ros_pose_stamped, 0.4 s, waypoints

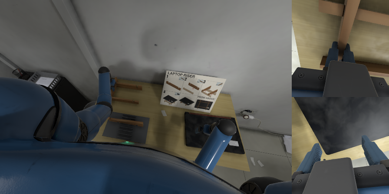R 351 -301 881, 10 -3 -99, 0 -100 3, 94. L 538 467 802, 0 0 -100, 12 -99 0, 14. Base. Camera 94 19 1603, 49 15 -86, 29 -96 0
right_pose: {position: {x: 0.3515, y: -0.3012, z: 0.8813}, orientation: {x: 0.999, y: -0.001, z: 0.051, w: 0.017}}
right_gripper: {position: 0.0940}
left_pose: {position: {x: 0.5376, y: 0.4669, z: 0.8024}, orientation: {x: 0.998, y: 0.061, z: 0.002, w: 0.000}}
left_gripper: {position: 0.0144}
base: {forward: 0.0000, left: 0.0000, turn_left: 0.000}

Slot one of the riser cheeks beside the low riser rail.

right_pose: {position: {x: 0.3518, y: -0.3009, z: 0.8816}, orientation: {x: 0.999, y: -0.001, z: 0.051, w: 0.018}}
left_pose: {position: {x: 0.5377, y: 0.4669, z: 0.7991}, orientation: {x: 0.998, y: 0.061, z: 0.002, w: 0.000}}
left_gripper: {position: 0.0424}
base: {forward: 0.0000, left: -0.0001, turn_left: 0.000}
